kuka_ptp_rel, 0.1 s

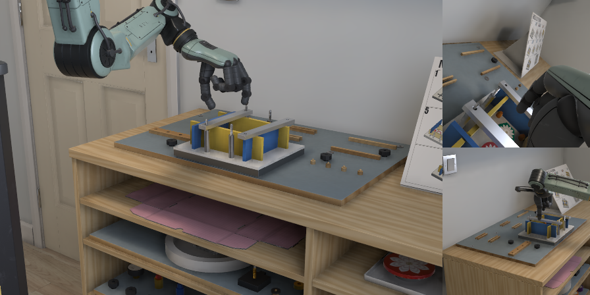R joints -27 9 94 -50 -100 82, 558 59 144, 8 -19 -98, 41 -89 21, 46, tips 20 11 148, 19 100 148, 8 52 90, -13 49 79. Torso joints 789. Base. Camera -442 -1012 495, 64 70 -31, 74 -68 0

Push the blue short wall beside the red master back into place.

GRIP(46.0)
SET_thumb({thumb_x -0.2, thumb_y 1.7, thumb_z 0.3})
